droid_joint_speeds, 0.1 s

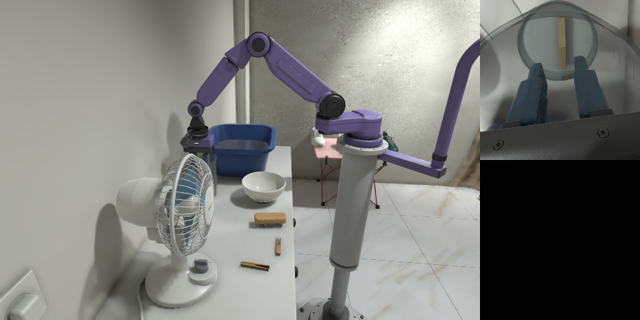R joints 26 11 46 93 0 40 98, 460 -314 99, 1 -1 -100, 71 -71 1, 30. Camera 918 534 557, -54 -73 -41, -80 60 -2

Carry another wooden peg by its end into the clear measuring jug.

[-0.03, 0.01, -0.40, 0.00, 0.00, 0.40, 0.01, 0.68]
